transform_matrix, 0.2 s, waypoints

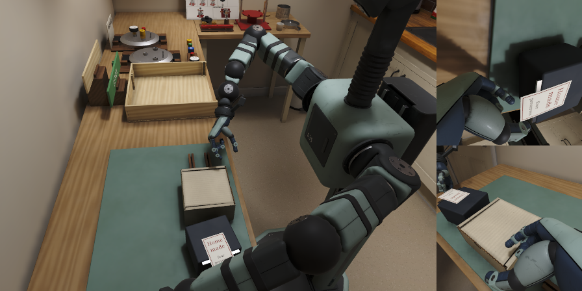R 372 -82 995, -37 64 -67, 93 30 -22, 27, tips 12 11 105, 12 66 105, 5 36 62, -8 34 55. L 447 274 944, -53 -85 0, 0 0 100, 19, tips 13 -17 104, 13 -61 105, 5 -37 63, -9 -34 56. Base. Camera 534 580 1619, -15 -74 -66, -99 16 5
right matrix: -0.060 0.926 -0.373 0.372 0.705 0.304 0.641 -0.082 0.707 -0.225 -0.671 0.995; gripper: 0.027; thumb: 0.012 0.011 0.105; index: 0.012 0.066 0.105; middle: 0.005 0.036 0.062; ring: -0.008 0.034 0.055
left matrix: 0.847 0.001 -0.532 0.447 -0.532 0.004 -0.847 0.274 0.001 1.000 0.004 0.944; gripper: 0.019; thumb: 0.013 -0.017 0.104; index: 0.013 -0.061 0.105; middle: 0.005 -0.037 0.063; ring: -0.009 -0.034 0.056
base: 0.000 0.000 0.000

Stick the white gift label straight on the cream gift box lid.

right matrix: -0.060 0.925 -0.374 0.371 0.705 0.304 0.641 -0.082 0.707 -0.225 -0.670 0.996; gripper: 0.016; thumb: 0.012 0.020 0.105; index: 0.012 0.060 0.105; middle: 0.005 0.036 0.063; ring: -0.009 0.034 0.056
left matrix: 0.845 -0.006 -0.535 0.449 -0.534 0.005 -0.845 0.261 0.008 1.000 0.002 0.940; gripper: 0.015; thumb: 0.013 -0.020 0.104; index: 0.013 -0.058 0.105; middle: 0.005 -0.037 0.062
